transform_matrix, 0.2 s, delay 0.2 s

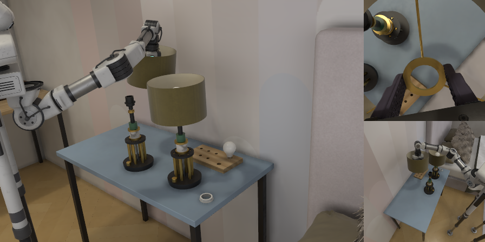R 798 211 415, -10 13 -99, 30 95 10, 55. Base. Camera 219 -1377 802, 39 85 -35, 89 -44 -8
matrix: -0.948 0.304 -0.095 0.798 0.291 0.948 0.131 0.211 0.130 0.096 -0.987 0.415; gripper: 0.055
base: 0.000 0.000 0.000

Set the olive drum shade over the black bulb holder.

matrix: -0.958 0.231 -0.172 0.708 0.212 0.970 0.121 0.174 0.195 0.079 -0.978 0.415; gripper: 0.045
